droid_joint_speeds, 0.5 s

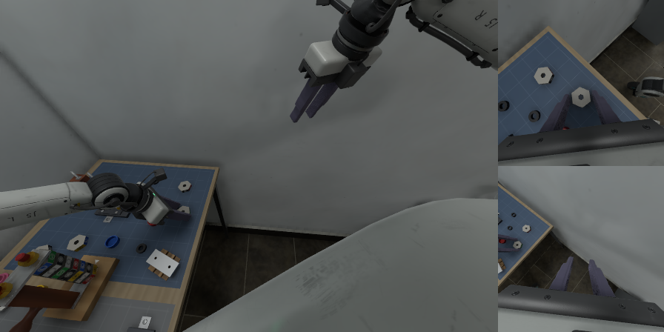R joints 116 73 -86 122 -85 96 49, 428 -320 1135, 37 0 -93, 0 -100 0, 39. L joints 94 30 -124 97 -92 36 2, 487 66 824, 16 -34 -93, -91 -41 -1, 56. Torso joints 392. Base. Head -25 48. Camera 141 -34 1360, 61 -28 -74, -42 -91 0

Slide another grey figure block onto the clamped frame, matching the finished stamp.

[0.00, 0.00, 0.00, 0.00, 0.00, 0.00, 0.00, 0.70, -0.02, -0.02, -0.01, -0.03, 0.02, -0.02, -0.02, 0.88, 0.000, 0.000, 0.000, 0.000, 0.00, 0.00]
